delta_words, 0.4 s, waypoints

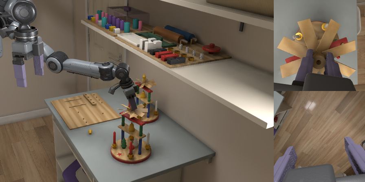R -322 381 932, 0 100 0, -23 0 -97, 94. L 10 752 1489, 29 95 8, 25 0 -97, 25. Base. Camera 1043, 2 41 91, 100 -4 0

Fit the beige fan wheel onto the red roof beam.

L down 10 close 25 B500500500
